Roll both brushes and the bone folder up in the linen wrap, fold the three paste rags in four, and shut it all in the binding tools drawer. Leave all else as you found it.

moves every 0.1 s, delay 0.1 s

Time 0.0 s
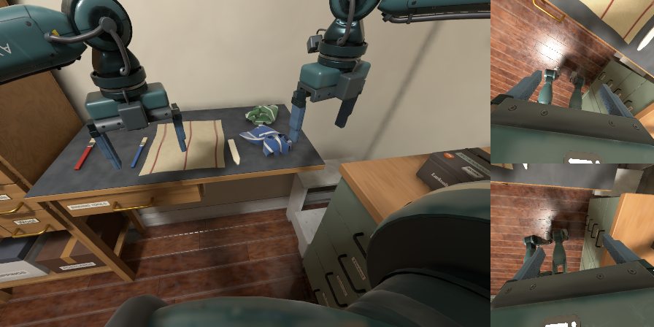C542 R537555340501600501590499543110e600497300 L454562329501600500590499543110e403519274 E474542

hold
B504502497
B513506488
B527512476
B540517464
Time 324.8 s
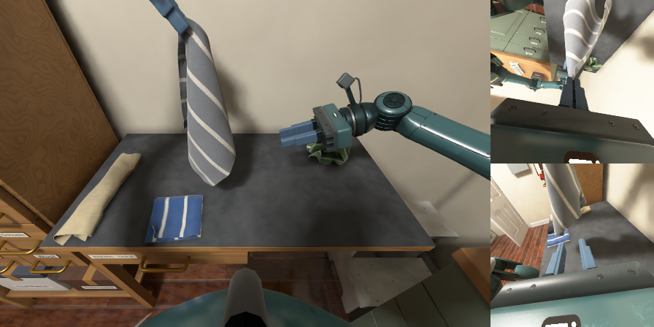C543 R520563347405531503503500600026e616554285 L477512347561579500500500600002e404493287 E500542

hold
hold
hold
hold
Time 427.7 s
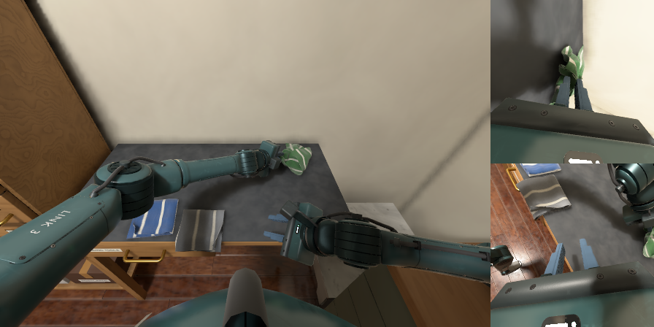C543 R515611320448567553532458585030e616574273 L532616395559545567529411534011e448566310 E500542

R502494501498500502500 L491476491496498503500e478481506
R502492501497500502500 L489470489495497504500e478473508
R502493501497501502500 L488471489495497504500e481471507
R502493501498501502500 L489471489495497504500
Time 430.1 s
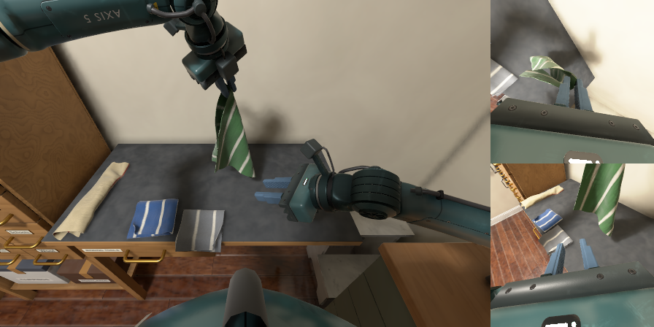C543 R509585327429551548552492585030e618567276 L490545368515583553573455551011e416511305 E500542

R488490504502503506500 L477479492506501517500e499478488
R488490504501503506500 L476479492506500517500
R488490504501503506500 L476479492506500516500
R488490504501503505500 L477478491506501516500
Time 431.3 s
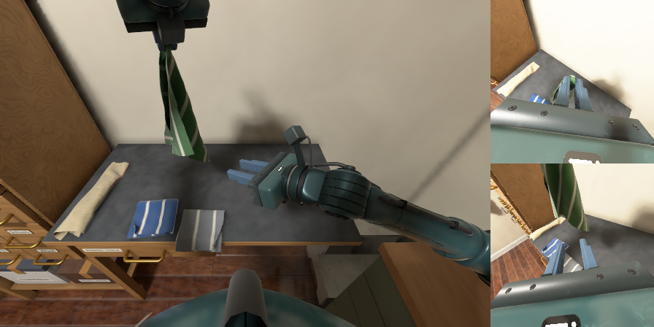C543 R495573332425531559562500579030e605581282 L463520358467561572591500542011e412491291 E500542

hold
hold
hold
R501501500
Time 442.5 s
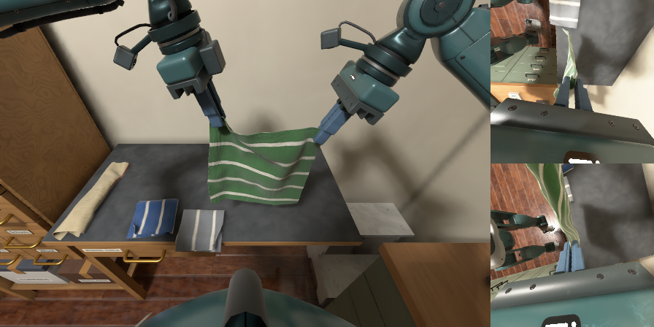C543 R536554331461592504508499600002e609544294 L489547334531595505510491599011e405508299 E500542

R523491495499493489500e504476496 L512513487492492493500
R515494497499495493500 L507508492496495495500
hold
L500499500500500500500
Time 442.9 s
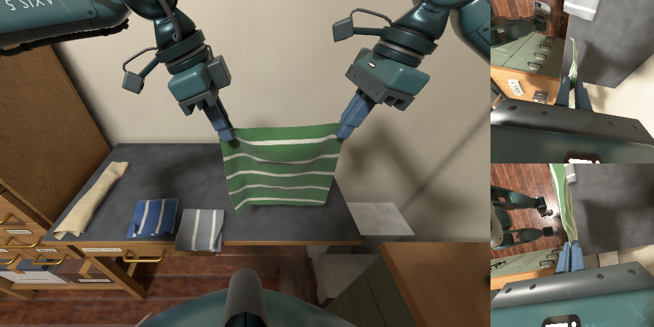C543 R544550329473596500500500600002e611537293 L493551329538592500500500600011e404511299 E500542

hold
L500500500
R500500500
hold
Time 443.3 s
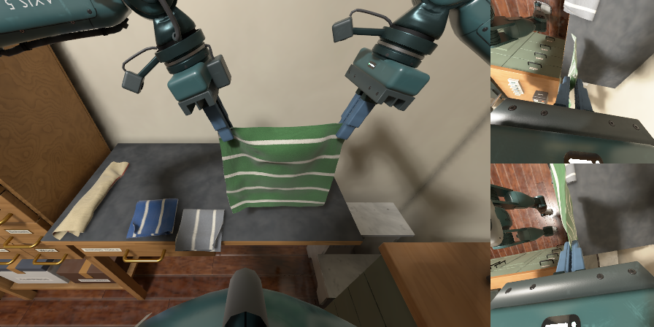C543 R543550329473596500500500600002e611537293 L493551330538593500500500600011e404511299 E500542

hold
hold
hold
hold
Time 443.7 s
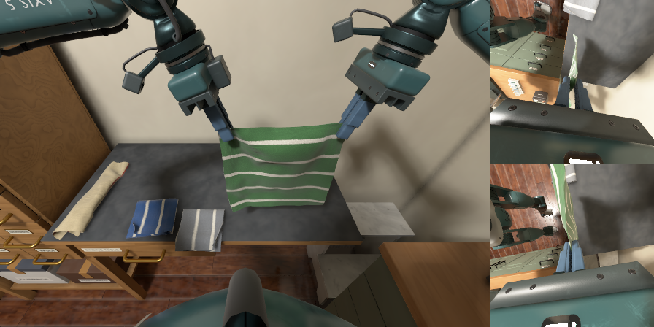C543 R543550329472596500500500600002e611537293 L493551329538593500500500600011e404511299 E500542

hold
hold
hold
hold
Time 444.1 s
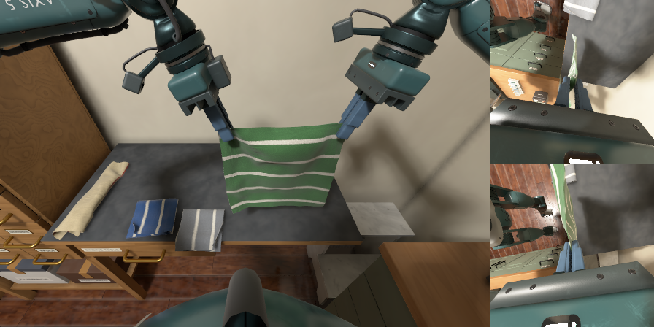C543 R543550329472596500500500600002e611537293 L493551329538593500500500600011e404511299 E500542

hold
hold
hold
hold
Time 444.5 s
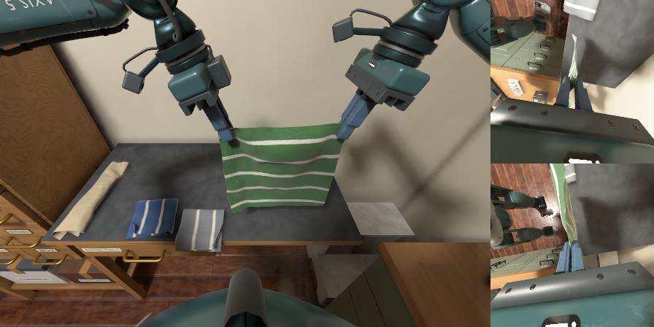C543 R543550329472596500500500600002e611537293 L493551329538593500500500600011e404511299 E500542

hold
R501507491e508499492 L500507491
R503514482500500501500e516498483 L500514482500500501500
R504518477500500502500 L500518477500500502500
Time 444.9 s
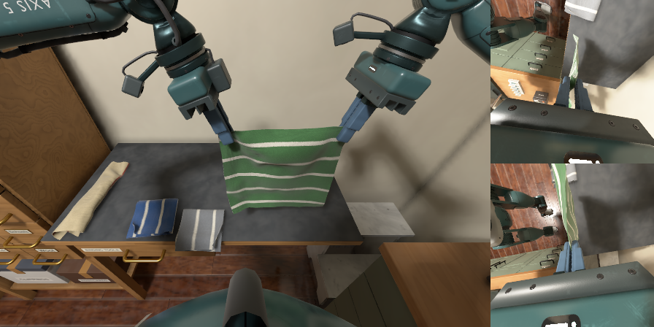C543 R544552327473596500500500600002e612536291 L493552327538593500500500600011e404511299 E500542

R504517478500500502500 L500517477500500502500
R503518478500500502500 L499518478
R503518479 L499519480499500501500e497500499
R502522486500500501500 L500523486
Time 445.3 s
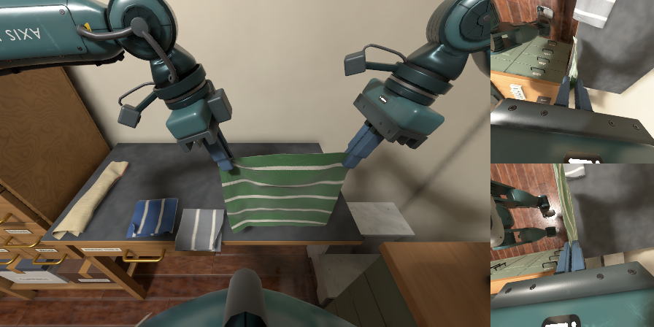C543 R545560318470595500500500600002e619539283 L492560318535594500500500600011e401512298 E500542

R501527493 L500527492500500501500
R500531497 L500530496
R500530497 L500529497
R500530496 L500529497
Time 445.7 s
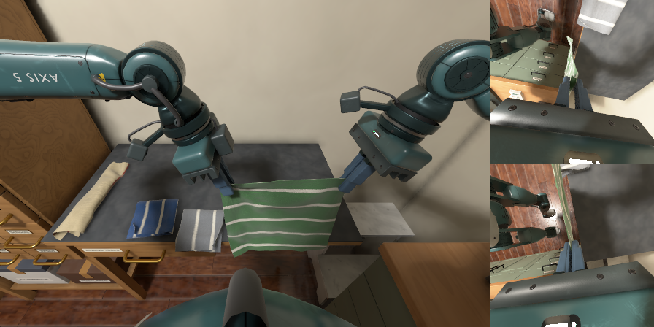C543 R545572314469595500500500600002e622543278 L492572315534594500500500600011e400516299 E500542

R501529497 L500529497
R501529497 L500530497
R500529498 L500529497e502509504
R500526501 L500525501
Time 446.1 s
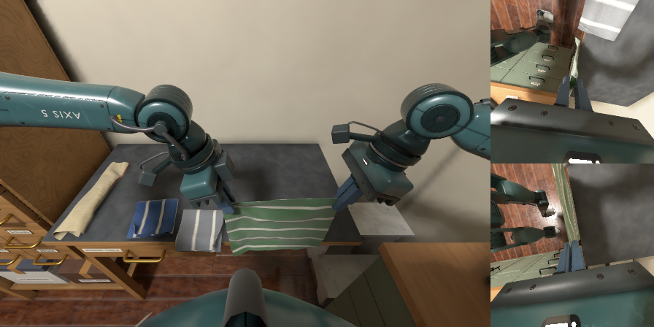C543 R545584313469595500500500600002e624547275 L493584314534594500500500600011e400521301 E500542

R500522504 L500521505
R500519507 L500519507
R500519507 L500519507
R500519507 L500519507
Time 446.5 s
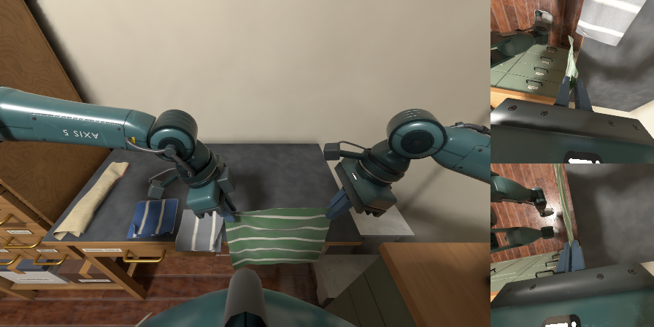C543 R545593315469595500500500600002e624551274 L493594316534594500500500600011e401525302 E500542

R500519507 L500519507
R500519507 L500519507
R500519508 L500519507
R500517511 L500517512
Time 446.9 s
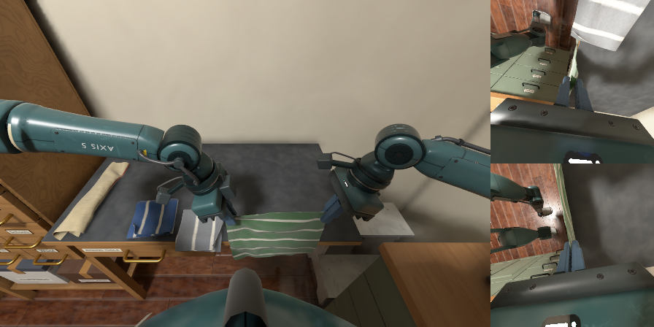C543 R546601318469595500500500600002e623554275 L493602318534594500500500600011e403530304 E500542

R500516515 L500515516
R500515517 L500514518
R500514518 L500514518
R500514518 L500514518e507505504
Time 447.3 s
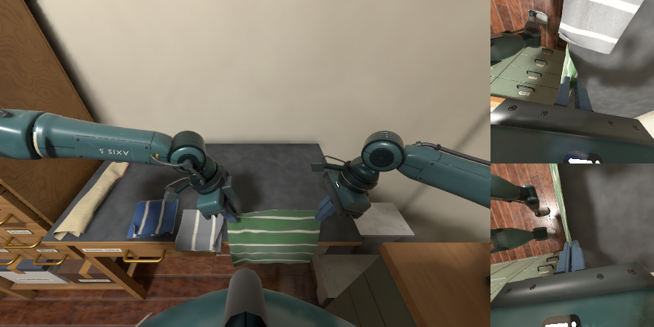C543 R546608325469595500500500600002e621557277 L493608325534594500500500600011e404534306 E500542

R500514518 L500514518
R500514518 L500513519
R500513518 L500513518
R499510519 L500510519
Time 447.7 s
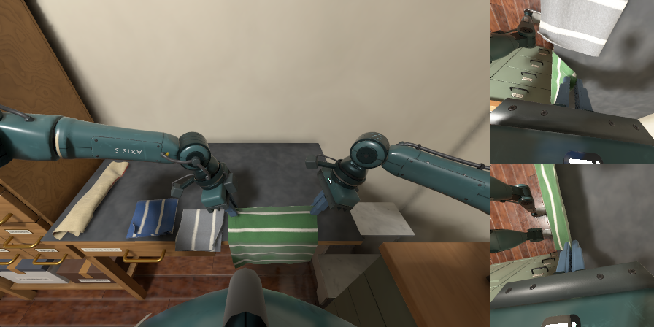C543 R546613332469595500500500600002e617560281 L493613333534594500500500600011e407536307 E500542

R499507520 L500507521
R500504521 L500505521
R500504521 L500504521
R500504521 L499504521
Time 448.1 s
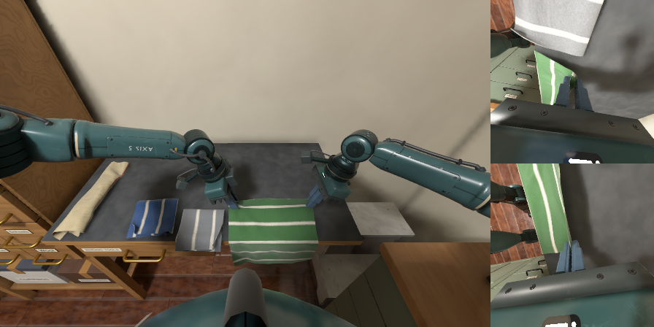C543 R546616341469595500500500600002e613562285 L493616341534594500500500600011e410540309 E500542

R500505521 L500505521
R500504521 L500505521
R500504520 L500504520
R500503517500500500500 L500503517
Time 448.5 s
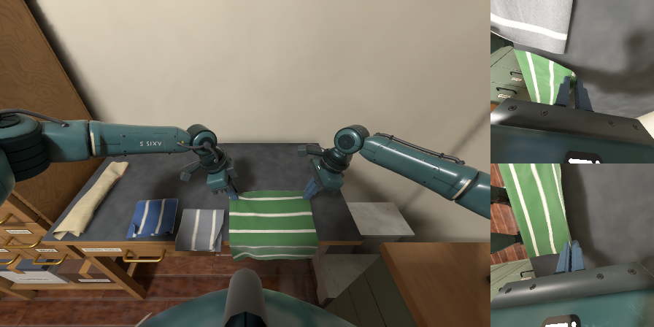C543 R546618350469595500500500600002e608563290 L493618350534594500500500600011e414543310 E500542

R500502515 L500501515
R500501514 L500500514
R500501513 L500501514
R499501513 L500502514
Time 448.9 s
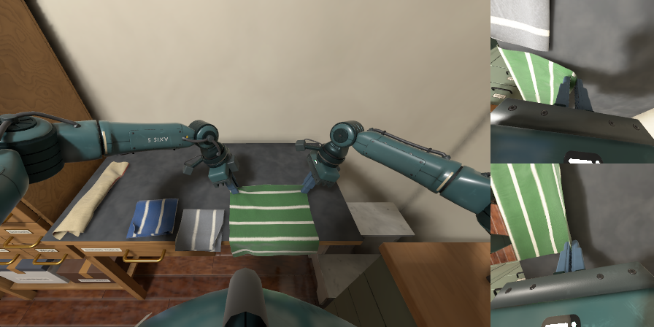C543 R546619356469595500500500600002e604564293 L493619356534594500500500600011e417545311 E500542

R500501514 L500501514
R500501514 L500501514
R500501512 L500500513
R499501507 L500500508
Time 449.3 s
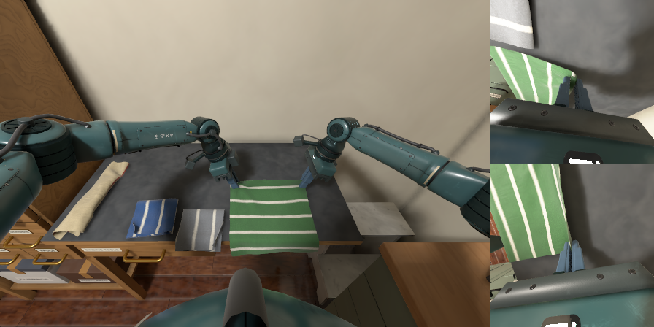C543 R546619362469595500500500600002e600564297 L493619362534594500500500600011e421547312 E500542

R500500503
hold
hold
hold
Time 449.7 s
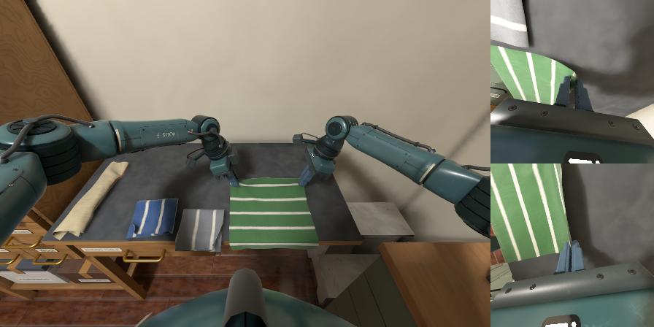C543 R546619363469595500501500600002e599564298 L493619364534594500500500600011e422547313 E500542

hold
hold
hold
hold
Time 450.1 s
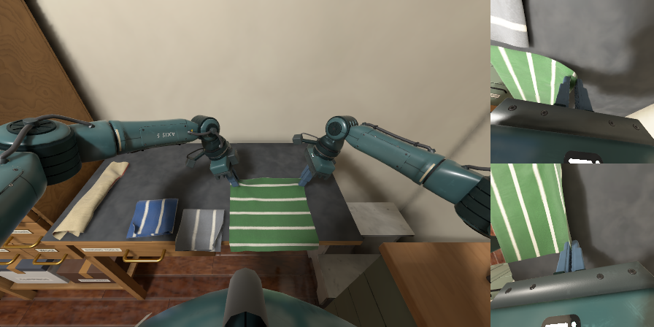C543 R546619363469595500500500600002e599564298 L493619363534594500500500600011e422547313 E500542

hold
hold
hold
hold
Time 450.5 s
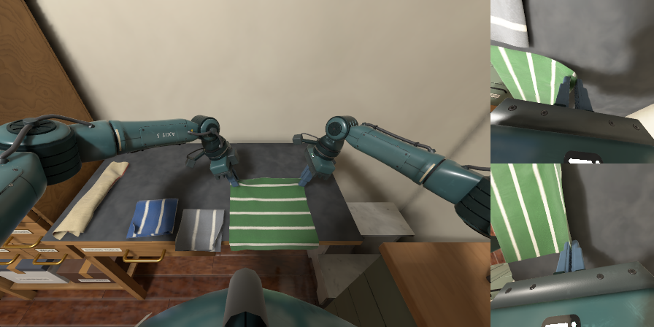C543 R546619363469595500500500600002e599564298 L493619364534594500500500600011e422547313 E500542

hold
hold
hold
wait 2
R500500506 L500501506
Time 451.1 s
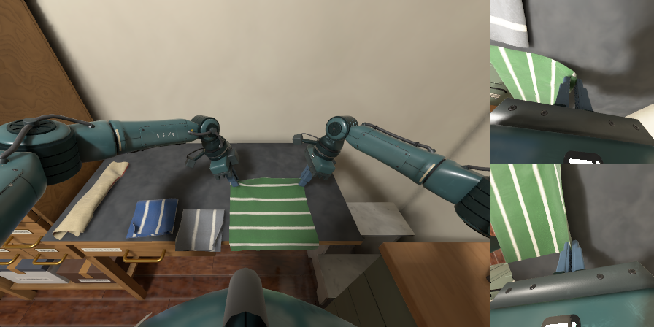C543 R546619363469595500500500600002e599564298 L493619364534594500500500600011e422547313 E500542

R500500510 L500500510
R500496505502500500500 L501496504502500500500
R500492496504501500500e511494494 L500492496504499500500
R500489490505502500500 L500489490504498500500
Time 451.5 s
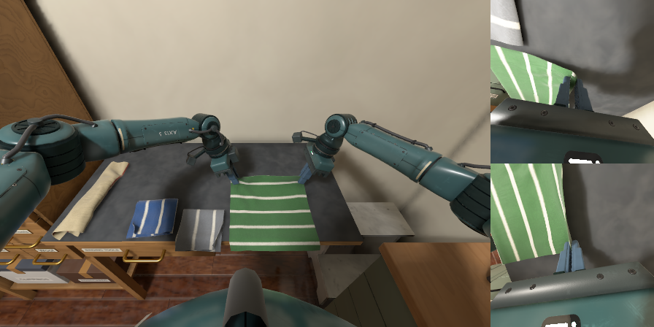C543 R546618365469595502501498600002e597564298 L493618365534594502500498600011e424547312 E500542

R500489489505502500500 L500489489504499500500
R501490490505501500500 L500490490504499500500
R501490491505501500500 L500490490504498500500
R500491489505502500500 L500491488504498500500
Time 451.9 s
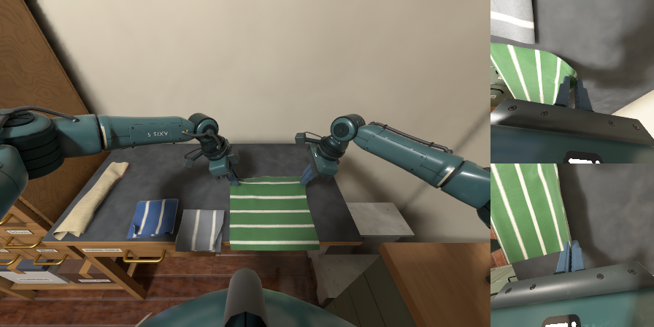C543 R546614361469595510503491600002e604562294 L493614361534594508497492600011e418543311 E500542

R500493487505502500500 L500493486504499500500
R500494486505501500500 L500494486504499499500e490487496
R500494486505501500500 L500495486504498500500e491487496
R500494486505502500500 L500494486505498500500
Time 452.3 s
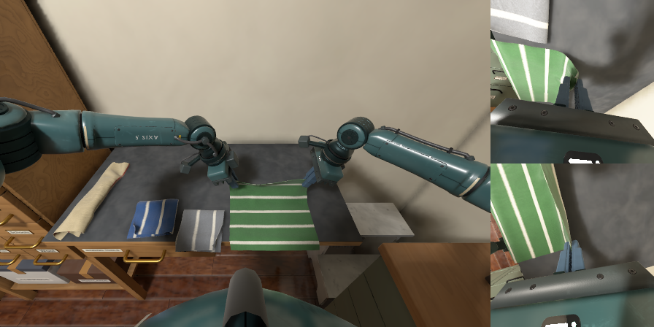C543 R546612355470594517505483598002e610561289 L493612356534593515495486599011e413539310 E500542

R500495486505502500500 L500494486505498500500
R500494487506502501500 L500493486505499500500
R500495486506501501500 L500495486504499500500
R501498486505501500500 L500499486504498500500
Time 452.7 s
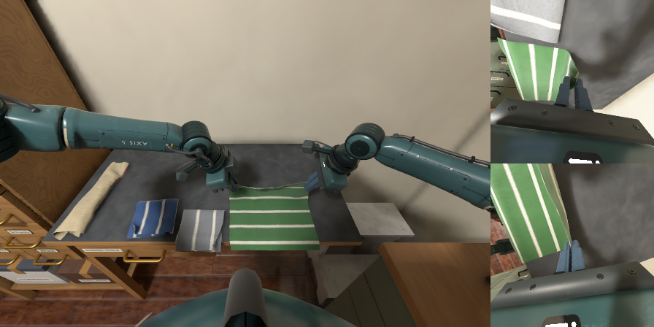C543 R546609349470592526508475597002e615560284 L493609350534591523493479597011e410534308 E500542

R500501487504502500500 L500502487504498500500
R500504488504502500500 L500504488504499500500
R500504488504501500500 L500503488503499500500
R500504488504501500500 L500503487503499500500e499498499
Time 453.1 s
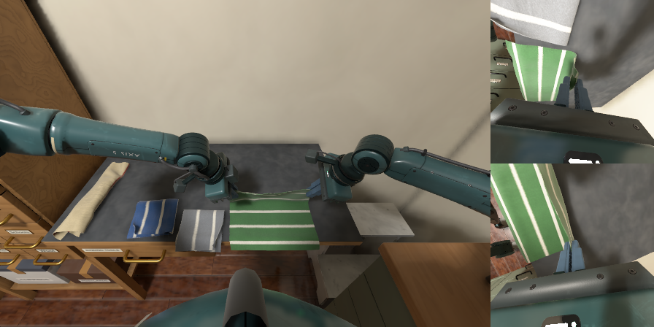C543 R546610344471590533510469595002e619560279 L493610344533590529490473596011e408533307 E500542

R500504487505501500500 L500504487504499500500
R500504487505502500500 L500504487504498500500
R500503488504502500500 L500503487504498500500
R500503488504501500500 L500503488503499500500
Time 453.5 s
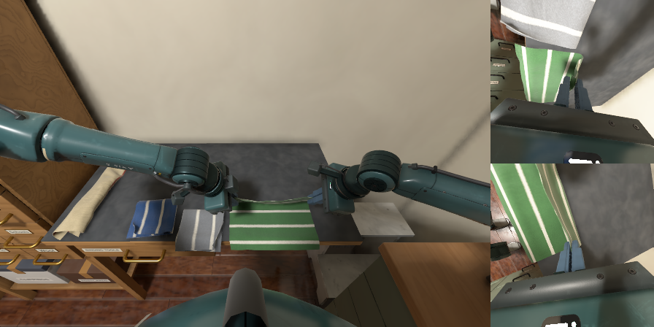C543 R545611339472588539512463592002e621560274 L492611339532588534488468594011e407533307 E500542

R500503487504501500500 L501504488503499500500
R500506487504501500500 L501506488504499500500
R500508488504501500500 L501508487504499500500
R500509487504501500500 L500509487503499500500e501508501
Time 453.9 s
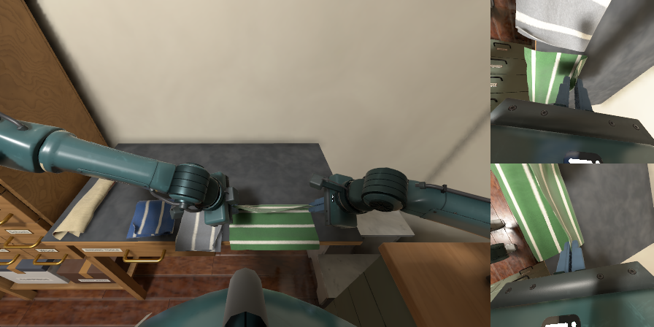C543 R546613333473585544514458590002e624561270 L493613334532586539487463592011e406536307 E500542

R500509487504501500500 L500509487503499500500
R500509488504501500500 L500509487503499500500
R500510488503501500500 L500510487503499500500
R500510487503502500500 L500510488503499500500
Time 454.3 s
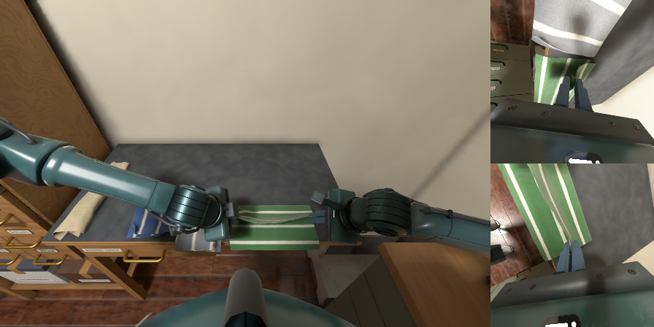C543 R545617328473583550515453587002e625562266 L493617328531584544485459590011e407540307 E500542

R500509487503501500500 L500510488503499500500
R500509488502501500500 L500509488
R500509489501500500500 L500509488
R500510489 L500509489
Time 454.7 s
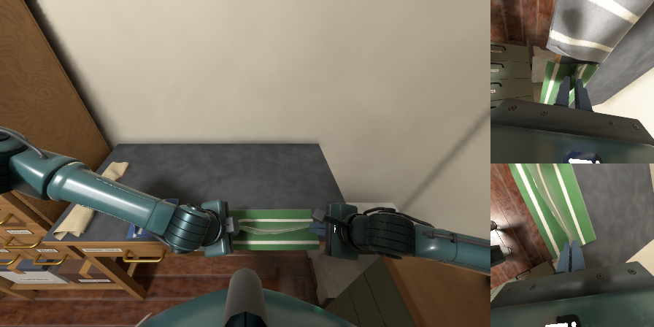C543 R545621323474581553517450585002e626564262 L493621323531583547484456588011e407546307 E500542

R500509490 L500509490e503508500
R500506493 L500506494e503503501
hold
hold
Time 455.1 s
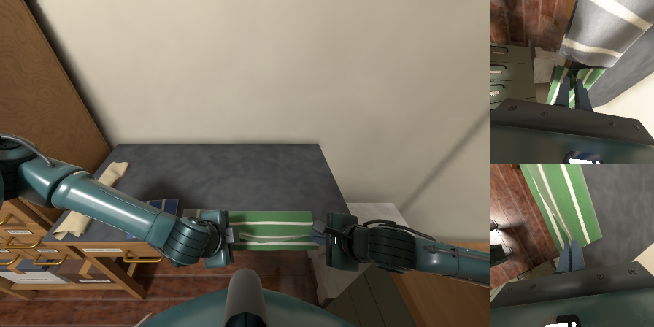C543 R545624320474581553516450585002e626565260 L493624320531583547484456588011e408549307 E500542

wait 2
R500500499 L500500499
R500500498 L500500497
R500501497 L500501496
R501501496 L500501497
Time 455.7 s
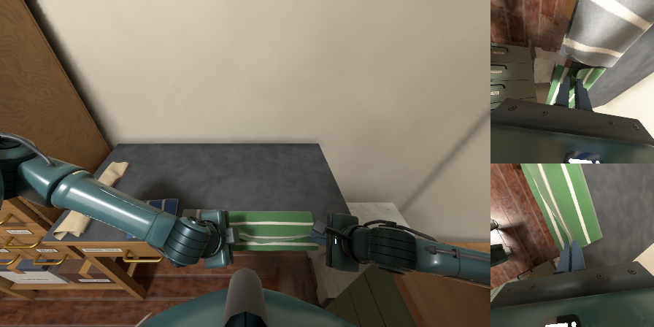C543 R545624319474581553516450585002e626565260 L493624320531583547484456588011e408549307 E500542

R500500496 L500501497
R500500497 L500500497
hold
L500500499
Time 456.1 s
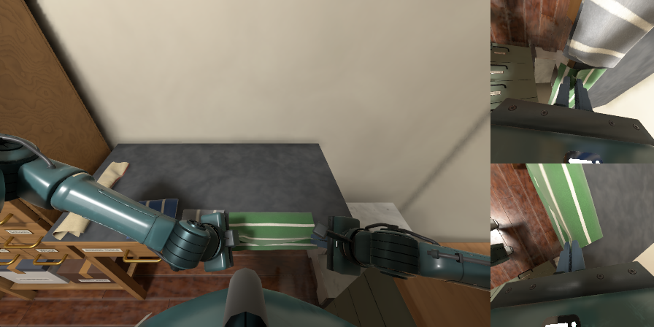C543 R545624318474581553516450585002e627564259 L493624318531583547484456588011e408550307 E500542

hold
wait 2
R500500498500500500522 L500500499500499500519
R500500497 L500500498
L500500498500500500500
